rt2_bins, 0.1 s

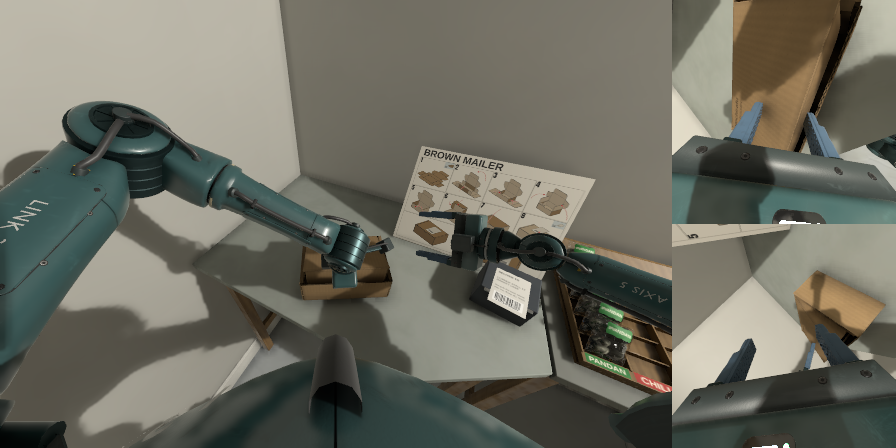R 487 -211 178, 60 69 -40, -58 3 -81, 84. L 446 -14 106, 48 2 -88, -88 -4 -48, 58. Base. Head 0 43. Camera 112 0 560, 73 0 -68, 0 -100 0

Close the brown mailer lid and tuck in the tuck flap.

0 124 109 131 123 111 115 60 126 127 127 127 145 128 92 128 128 128 128 128
